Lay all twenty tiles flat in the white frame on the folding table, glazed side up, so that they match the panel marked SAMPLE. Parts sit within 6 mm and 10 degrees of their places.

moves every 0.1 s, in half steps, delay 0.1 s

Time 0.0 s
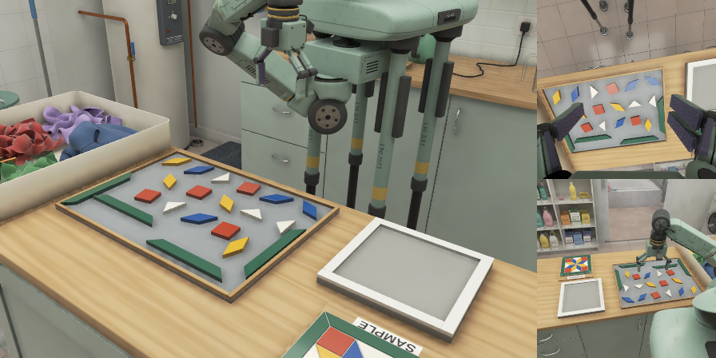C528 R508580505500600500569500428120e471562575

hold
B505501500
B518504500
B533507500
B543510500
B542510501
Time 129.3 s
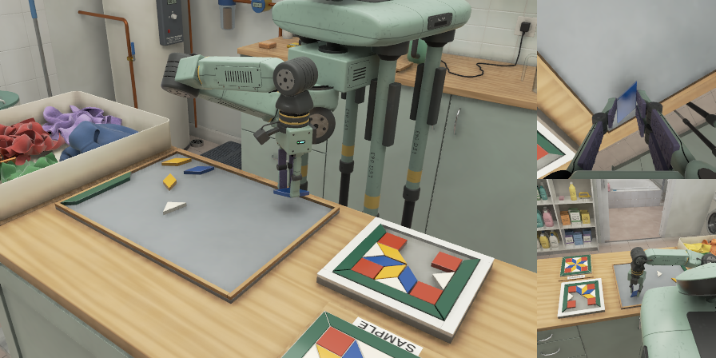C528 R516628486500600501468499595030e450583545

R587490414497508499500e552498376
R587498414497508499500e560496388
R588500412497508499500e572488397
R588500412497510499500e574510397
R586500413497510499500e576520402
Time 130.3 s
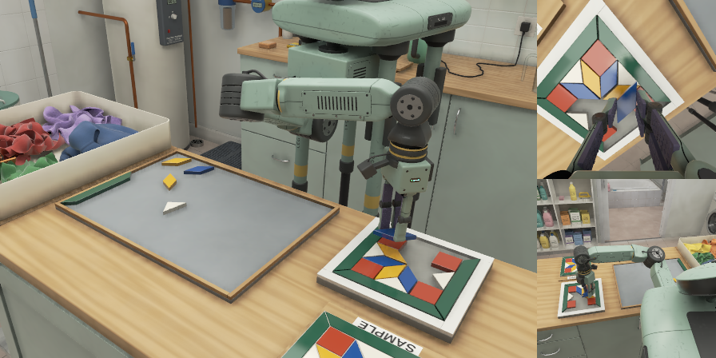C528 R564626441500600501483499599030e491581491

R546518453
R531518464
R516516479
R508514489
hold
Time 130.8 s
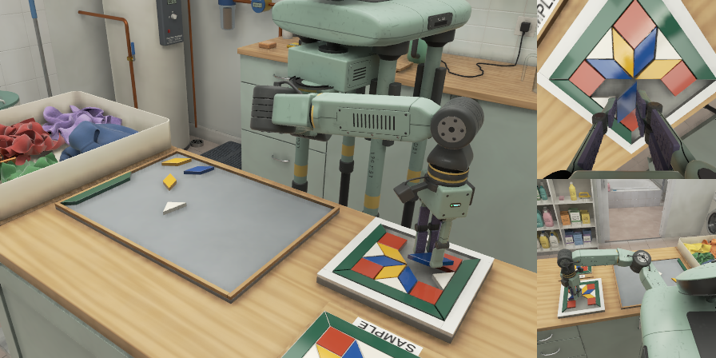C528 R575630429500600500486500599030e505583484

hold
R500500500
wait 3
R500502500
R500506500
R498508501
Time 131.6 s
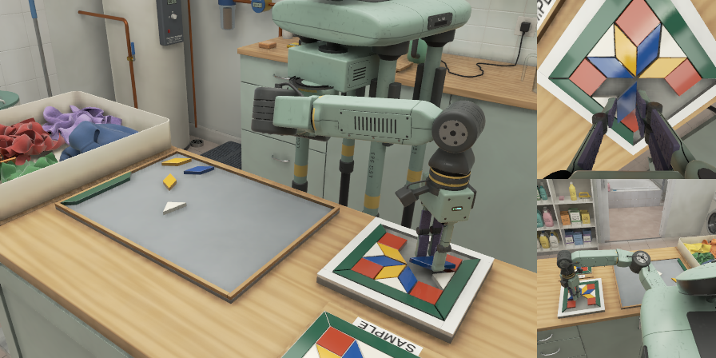C528 R576631429501600500486500599030e505584483

R498508501
R500506500
R502506499
R502504499
R505504497
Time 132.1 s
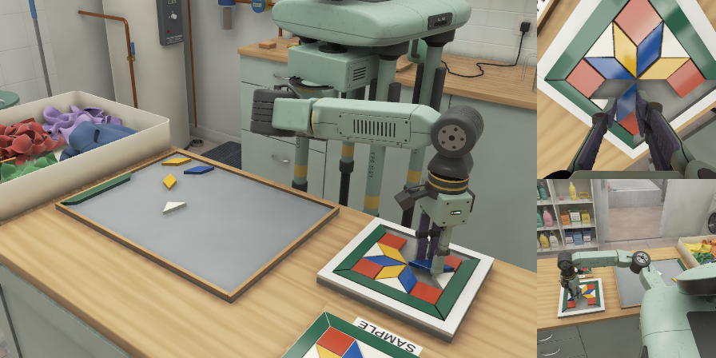C528 R576633429501600500486500599030e505585483

hold
R504502498
R500500500500500500510
R500500500500500500505
hold
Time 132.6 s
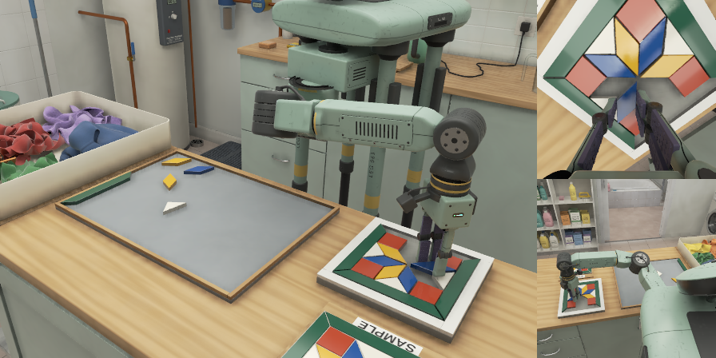C528 R577634428501600500486500599030e505585483

hold
hold
hold
R500490500
R497478504
R482476513500496500500
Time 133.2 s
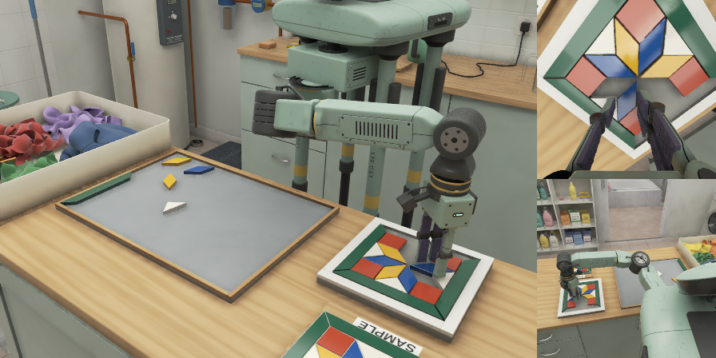C528 R577633428501600500486500599035e506585483

R461480526500490500505
R437484540500484500500
R419484553500480500500
R404486563500476500500e402502555
R394490570501472502500e400510563
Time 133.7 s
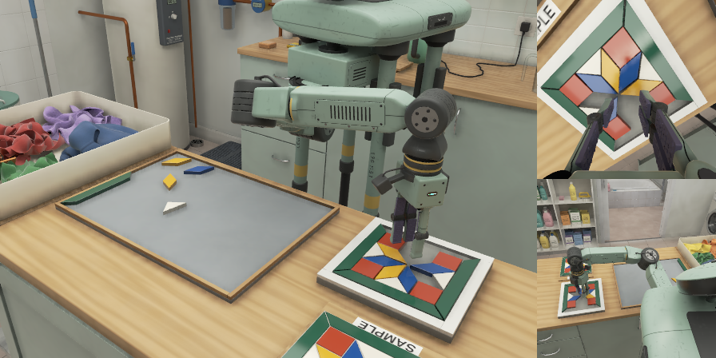C528 R564628437501600499475501597040e492581490

R387496574503472501500
R389498573503472501500
R387500574503470501500
R391500574503470501500e418532587
R390500575503472501500e424526600
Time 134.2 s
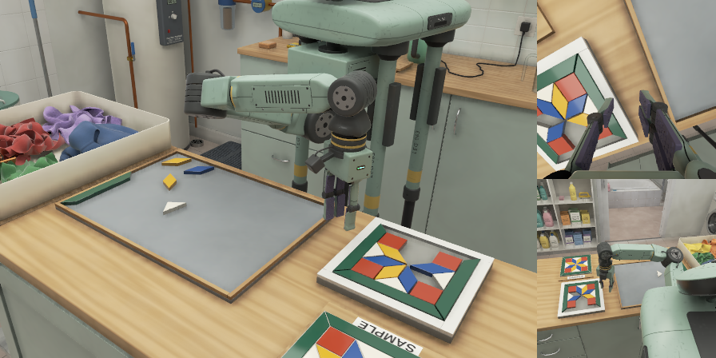C528 R532626458501600499448501586040e461587516

R389500573503472501500e435508617
R389500573503472501500e448500624
R391500572503472501500e458500628
R391500572503472501500e472494632
R388500576503470501500e482500634
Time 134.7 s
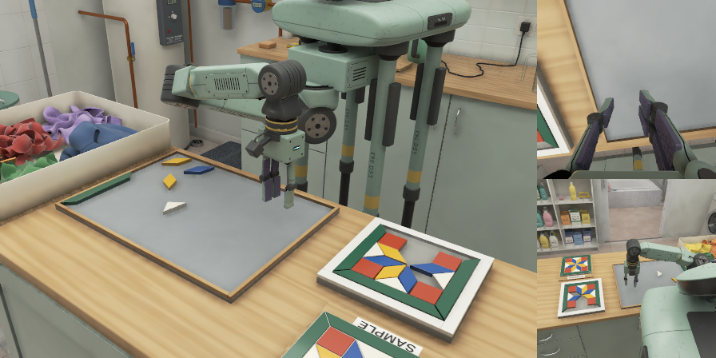C528 R502626477500600499428501569040e447588550

R391500572501470502500e495496630
R390500570501472502500e508488630
R387500574503472501500e516492622
R391502574502472499500e521500610
R392504571500472500500e527498600
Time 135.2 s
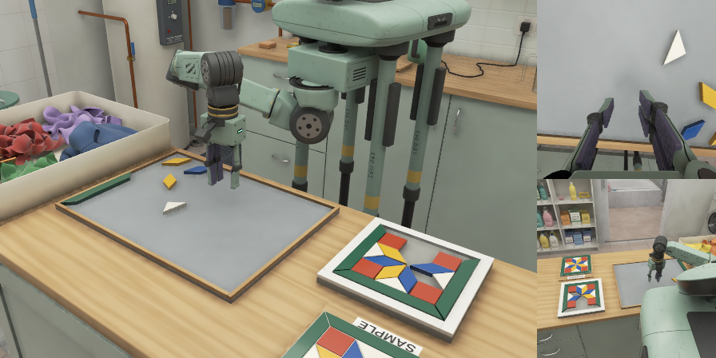C528 R472626497501600500412501547040e448588584

R392506571501472502500e527504587
R404510563501478502500e527500567
R417514552501482502500e524498553
R437514540501488502500e515504535
R458514528501492502500e508508521
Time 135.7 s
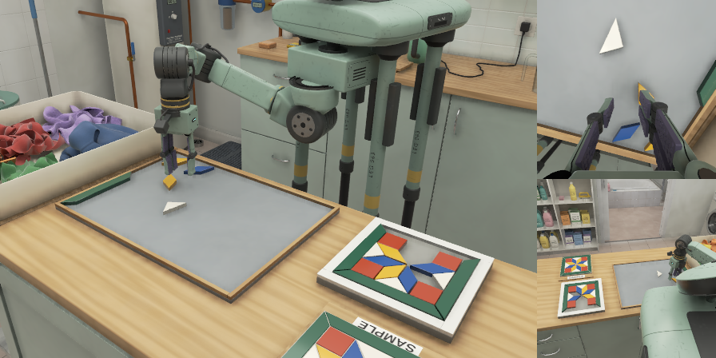C528 R446629514501600500404501528040e455589602

R476512514e503508510
R487510506
R495504503
hold
hold
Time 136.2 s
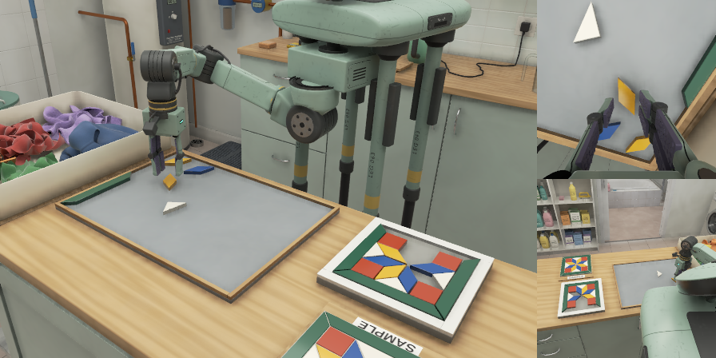C528 R441631517500600500403500525040e455591603

hold
hold
R501512497
R501524497
R500528500
R501522502
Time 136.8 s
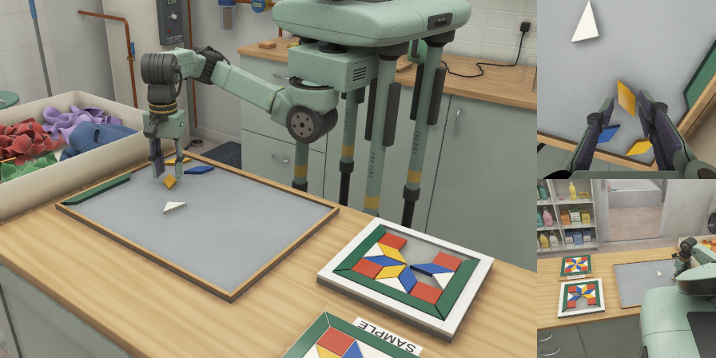C528 R441634516500600500403500526040e455592603

R500514500
R499506498500500500486
hold
R500500500
hold
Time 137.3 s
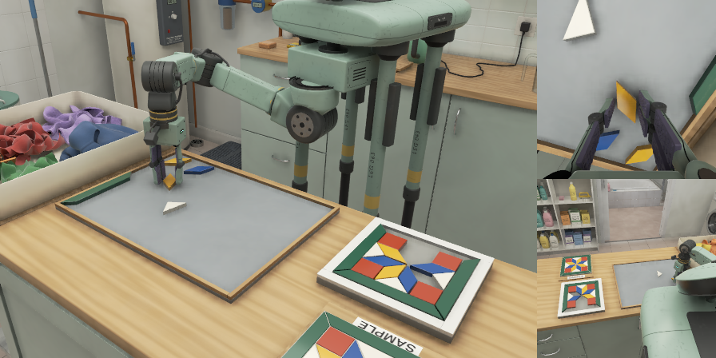C528 R441637516500600500403500525035e454593604

hold
hold
R500498500
R500488500
R504476498
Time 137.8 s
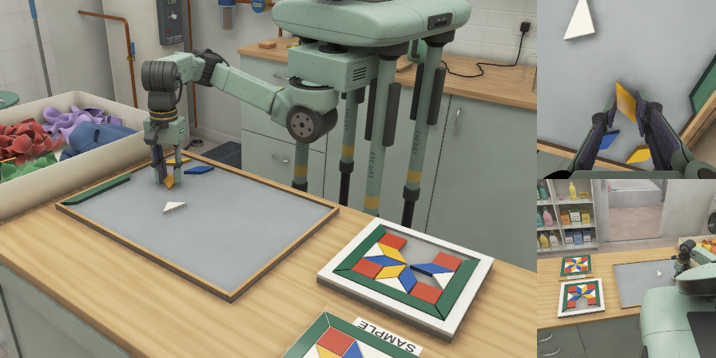C528 R441637516500600500403500526030e454593604

R518468487500498500500
R536466473500496500500
R559468457500494500500
R579470443500492500500
R593478432500492500500
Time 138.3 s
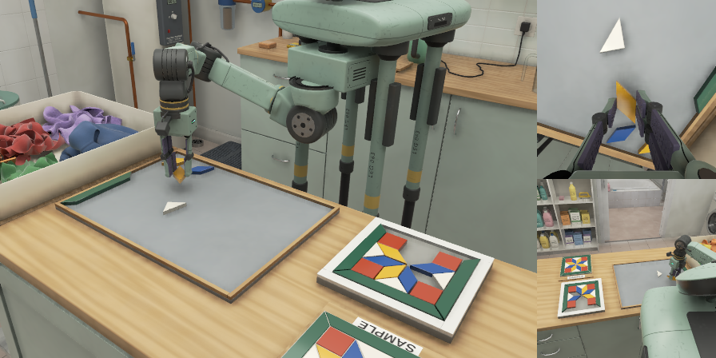C528 R454627508499600500402499521030e453586596

R601484425499492498500
R606490421499490498500
R606496421499490498500e489476401
R606500421499490498500e482502386
R603500424499490498500e490502385
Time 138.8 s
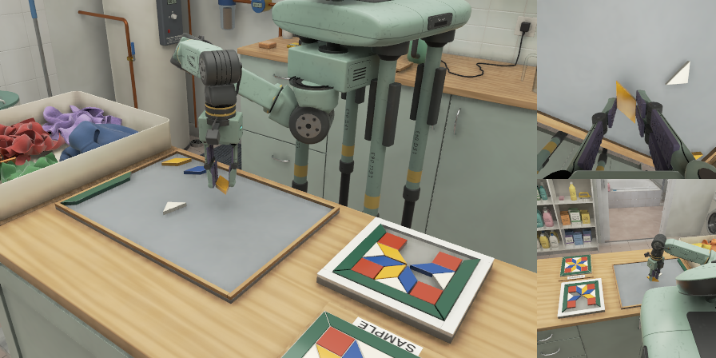C528 R482625487499600501401499513030e450579570

R604500422499490498500e496510375
R608500420499490498500e509508369
R608502420497490499500e525496374
R606500421498490501500e535498373
R605498424498492501500e542512372
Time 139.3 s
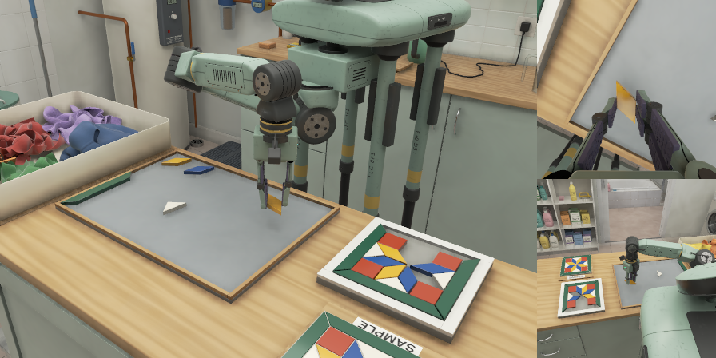C528 R508625468500600501400500504030e453578542

R606502421499492498500e553510378
R606502421499490498500
R604500422497490499500
R606500421497490499500
R604502422497490499500
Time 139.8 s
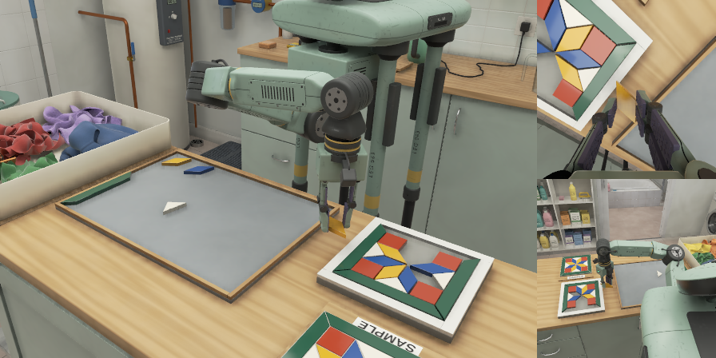C528 R537625447500600502400500496030e469579510

R604504422497490499500
R600508423496492500500
R592512430497492499500
R575514440497494499500
R556516455497496499500
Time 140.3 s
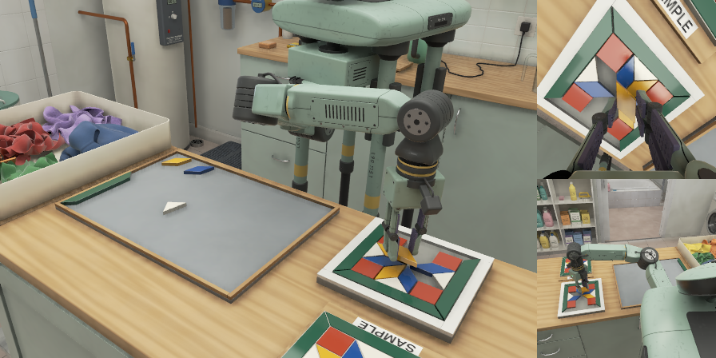C528 R564627428500600502401500487030e496580489

R538518468
R519516480
R510512488
hold
hold
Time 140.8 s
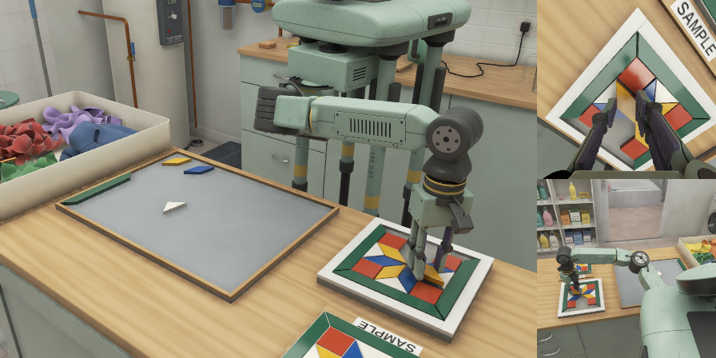C528 R572631422500600501401500486030e507583483

hold
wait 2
R498502501
R498504501
R498506501500498500500
R500506500
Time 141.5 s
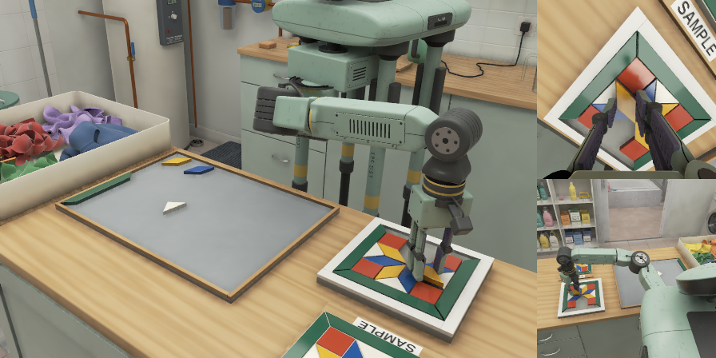C528 R571632422500600500401500486030e506584483

R500506500
R500506500
R499506498
R501504497
R503502496
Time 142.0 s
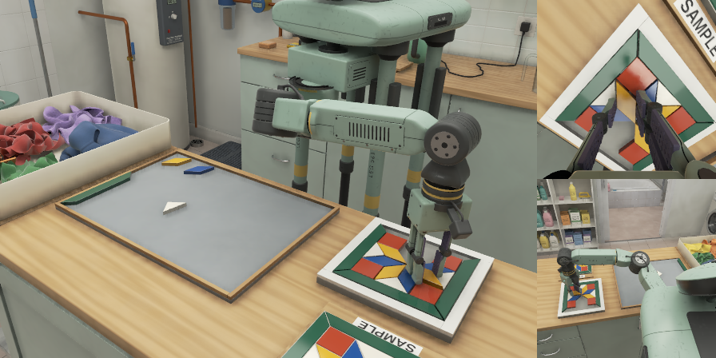C528 R571634422500600500401500485030e506584483

hold
R500500500500500500510
R500500500500500500505
hold
hold
